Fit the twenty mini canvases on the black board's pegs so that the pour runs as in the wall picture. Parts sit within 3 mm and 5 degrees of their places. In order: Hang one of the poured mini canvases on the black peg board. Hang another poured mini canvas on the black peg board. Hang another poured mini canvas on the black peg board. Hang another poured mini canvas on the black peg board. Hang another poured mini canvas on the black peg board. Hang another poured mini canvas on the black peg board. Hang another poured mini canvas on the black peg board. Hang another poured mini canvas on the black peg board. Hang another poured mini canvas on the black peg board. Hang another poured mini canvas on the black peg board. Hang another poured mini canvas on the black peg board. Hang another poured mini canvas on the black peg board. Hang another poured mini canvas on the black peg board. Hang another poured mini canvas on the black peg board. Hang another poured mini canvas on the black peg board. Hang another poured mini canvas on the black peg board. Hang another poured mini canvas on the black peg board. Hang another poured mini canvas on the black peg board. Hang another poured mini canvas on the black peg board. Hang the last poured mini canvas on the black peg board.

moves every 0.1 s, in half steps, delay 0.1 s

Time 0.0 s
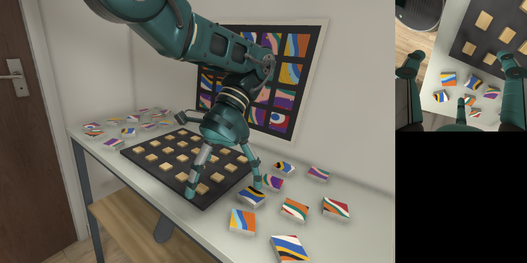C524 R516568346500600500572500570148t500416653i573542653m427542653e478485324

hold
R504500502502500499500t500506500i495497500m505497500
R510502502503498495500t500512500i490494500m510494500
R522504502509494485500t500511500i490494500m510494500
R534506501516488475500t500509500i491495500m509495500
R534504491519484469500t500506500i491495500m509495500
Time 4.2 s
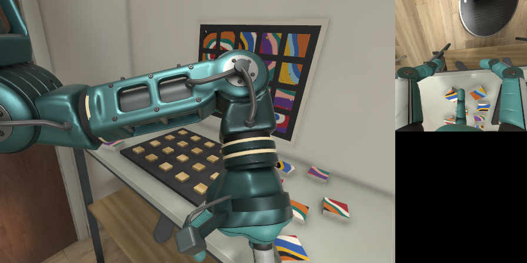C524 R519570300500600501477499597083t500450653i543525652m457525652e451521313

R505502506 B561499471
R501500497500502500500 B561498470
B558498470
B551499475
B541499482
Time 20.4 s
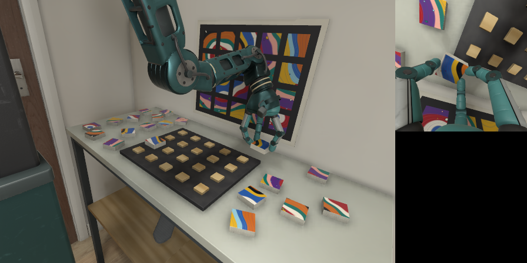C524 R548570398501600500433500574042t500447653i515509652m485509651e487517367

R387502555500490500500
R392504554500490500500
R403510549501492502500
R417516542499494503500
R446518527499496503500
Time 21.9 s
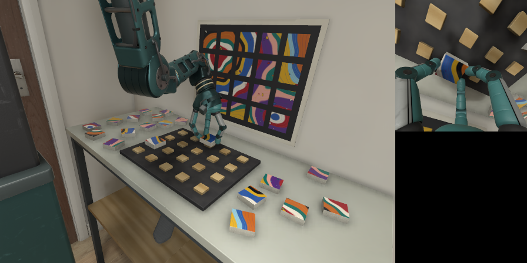C524 R511577416500600500425500566042t500447653i515509652m485509651e473519367

R500512500
hold
R500502500
hold
hold
Rt500486499i506503499m494503499
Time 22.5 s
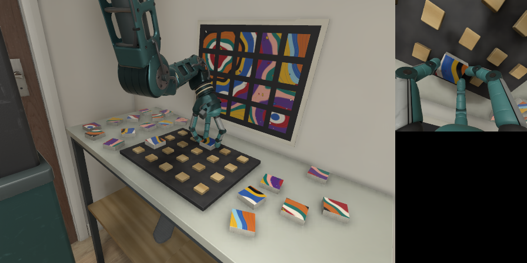C524 R512580416500600500425500566042t500447653i515509652m485509651e473519367

Rt500482498
Rt500480497
Rt500493499i507504500m492504500
R500500500t500504501i505503501m496503501
Rt500508502i503502501m497501502
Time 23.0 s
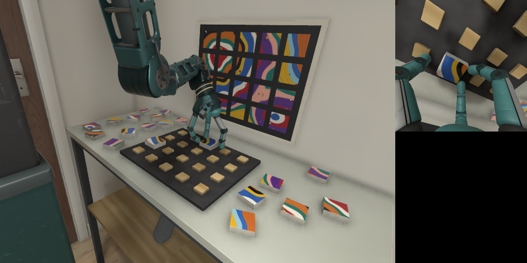C524 R512580416500600500425500566066t500428651i522513651m477513650e473519367

Rt500507501
Ri500500501
hold
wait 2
R500488500
R502476499
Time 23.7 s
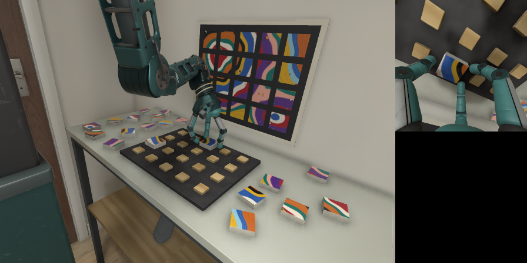C524 R511580416500600500425500566063t500436652i524514652m476514652e473519367

R511466495
R527462486
R560464471
R592474457
R611488446
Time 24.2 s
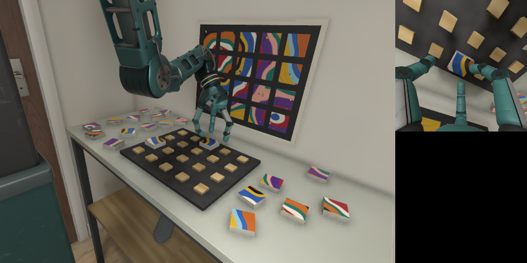C524 R518571413500600500425500566063t500436652i524514652m476514652e475519366

R618496442
R622500441
R622500441
R620500442499502498500
R620500442
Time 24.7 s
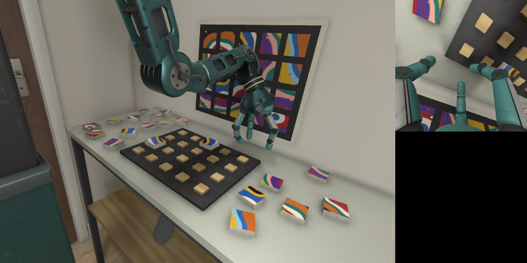C524 R549570398499600500425499566063t500436652i524514652m476514652e487517366

R622502441
R619506443
R601516453
R579526463
R546528478
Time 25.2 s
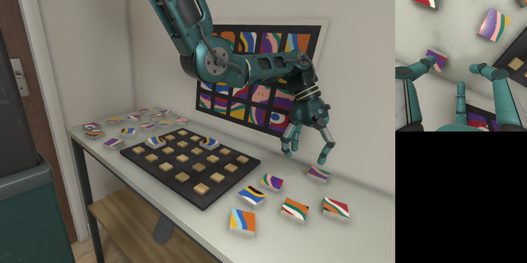C524 R579571383499600500425499566063t500436652i524514652m476514652e507508366

R519522492
R503512501
hold
R498502501
hold
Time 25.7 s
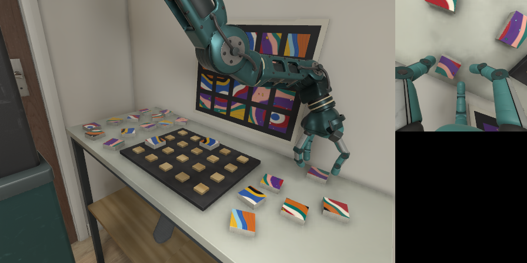C524 R586576379500600500425500566063t500436652i524514652m476514652e513504366

Rt500497500i491495500m509495500
Rm508495501
Ri491495500m509495500
hold
hold
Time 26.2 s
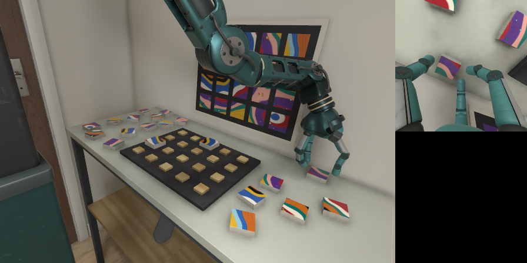C524 R586576379500600500425500566053t500434652i516509653m483510653e513505366

hold
hold
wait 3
R502506503t500499500
R506512505500498500500
R507516507
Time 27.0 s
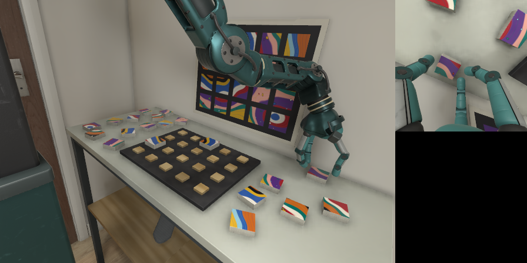C524 R586577380500600500425500566049t500433652i514508653m486508652e513504366

R506518505500498500500
R505520504
R502522503502498499500
R501518502
R500514500
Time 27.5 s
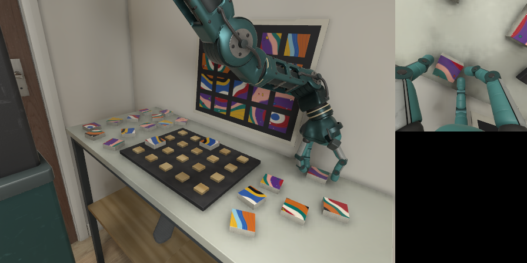C524 R587582381500600500424500565050t500433652i514508653m486508652e517501368

hold
R500502500
hold
hold
Rt500511500i495497500m505497500
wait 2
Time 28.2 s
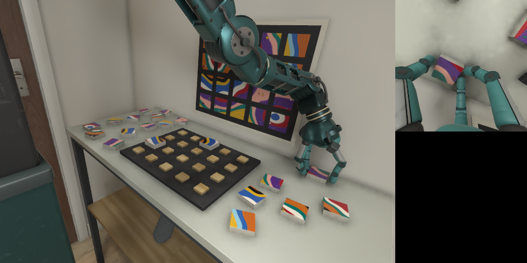C524 R587583381500600500424500565043t500438652i512507653m488507653e518500368

Rt500504500
Rt500506501i497498499m503498500
Rt500508500i496497498m504498499
Rt500509501i494497498m505497499
Rt500511500i494496497m505497497
Rt500512500i493496497m506497497
Rt500512499i493496496m506497496
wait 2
R500488500
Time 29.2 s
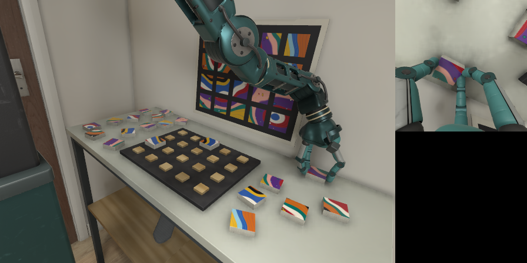C524 R587583381500600500424500565035t500443653i509505653m491505653e518500368

R500476500
R496468498500502500500
R491464494501506502500
R480456485499522503500
R470454474498542501500
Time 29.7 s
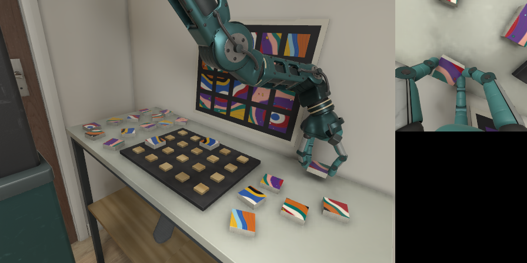C524 R587577381500600501425500566034t500443653i509505653m491505652e514503367

R465466473500558500500
R464482476500566500500
R464498479498568501500
R469510483498568501500
R478524489498558501500
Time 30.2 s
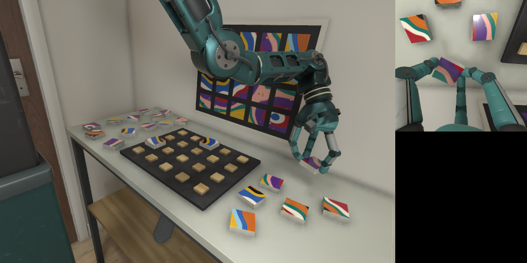C524 R578570374501600500467500594034t500443653i509505653m491505652e511506365

R487534495499546503500
R494532499501526502500
R498522501500510500500
hold
hold
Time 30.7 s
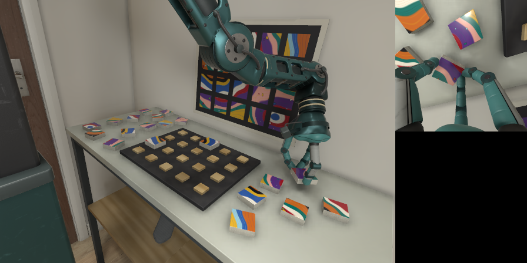C524 R574577373500600500502500600034t500443653i509505653m491505652e515503366

R500500500
hold
R500502500
R500510500
R500518500
R500522500
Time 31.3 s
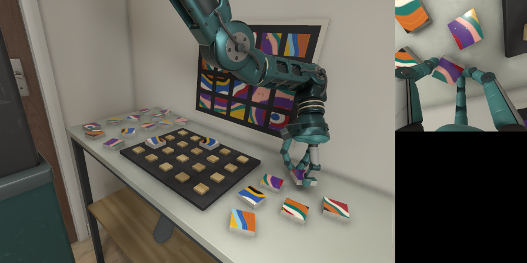C524 R574578373500600500501500600034t500443653i509505653m491505652e516502367

R500520500
R501516502
R500512500
hold
R500502500
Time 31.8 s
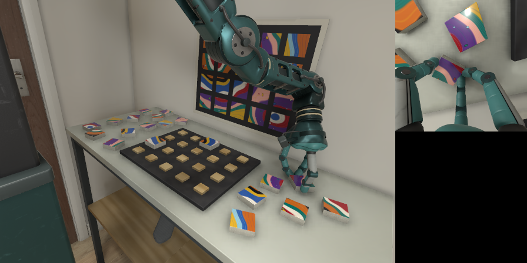C524 R574583373500600500501500600034t500443653i509505653m491505652e518500368

hold
hold
Rt500490500i506503500m494503500
Rt500486499
Rt500483498i506503500m494503500
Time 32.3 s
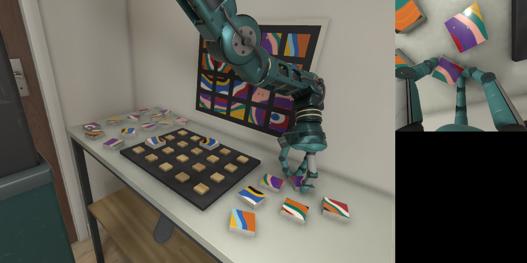C524 R574584373500600500501500600036t500442653i509505652m491505652e518500368

Rt500493499i506503499m494503499
Rt500504500i506503499m494503499
Rt500508501i506504500m493504500
Rt500507501i508505501m492505501
Ri507504501m493504501
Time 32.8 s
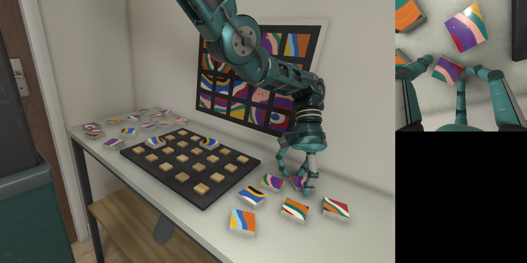C524 R574584373500600500501500600056t500433652i518510652m482511651e518500368

hold
hold
hold
R500488500
R500476500
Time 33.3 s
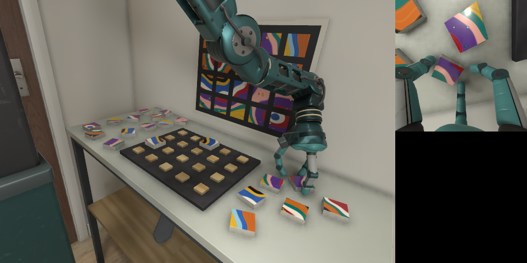C524 R574584373500600500501500600064t500436653i525514653m475514652e518500368

R499472498500492500500
R498474497500482500500
R495476493500462500500
R494480492500446500500
R493486490500434500500
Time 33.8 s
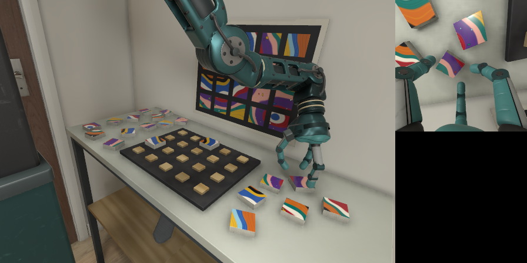C524 R574577372500600500487500599064t500436653i525514653m475514652e512506365

R493492490500430500500
R493496490500428500500
R493498490500428500500
R495500489500428500500
R493502490500430500500
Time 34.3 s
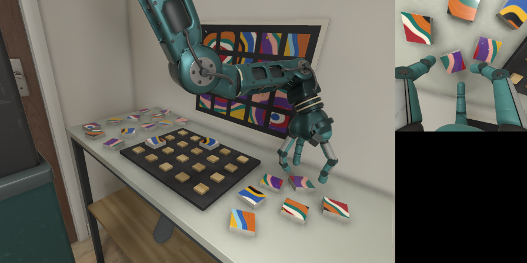C524 R572575370500600500430500572064t500436653i525514653m475514652e499514359

R492502488500432500500
R493502490500434500500
R496502491502442499500
R497504492502450499500
R497506495500466500500
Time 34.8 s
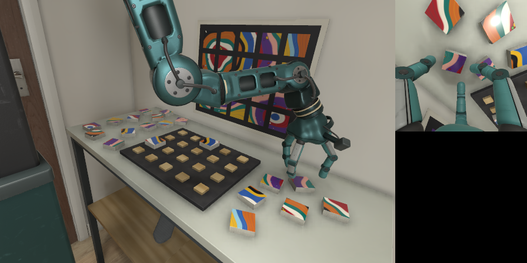C524 R571575367500600500402500519064t500436653i525514653m475514652e490518353

R498504497500482500500
R499502498500492500500
hold
hold
R497512499
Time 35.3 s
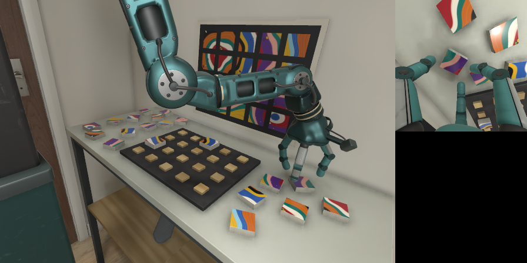C524 R571576367500600500400500501064t500436653i525514653m475514652e489519351

R497522499
R497526499
R498526501
R498524501
R500518500
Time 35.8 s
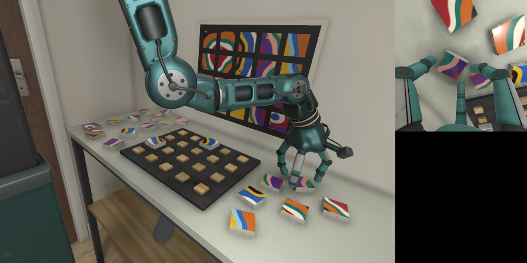C524 R570581367500600500400500501064t500436653i525514653m475514652e488519351

R500510500
hold
hold
hold
Rt500512500i493496500m507496500
hold
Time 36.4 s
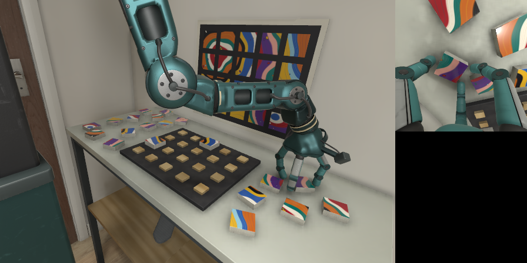C524 R570584367500600500400500501064t500436653i525514653m475514652e488519351

Ri493496500m507496500
hold
Rt500503500i496498500m504498500
Rt500504500i495497499m505497500
Rt500506499i495497498m506497499
Rt500507499i495497497
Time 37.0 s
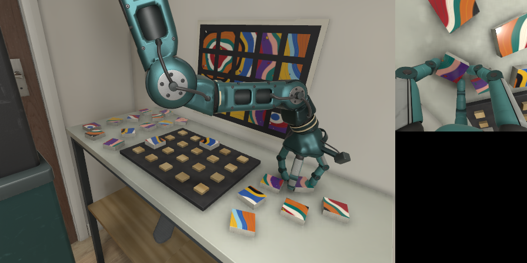C524 R570584367500600500400500501046t500446653i517510653m482510653e488519351

Rt500508499m504497497
Rt500510499m503498497
hold
hold
R500488500
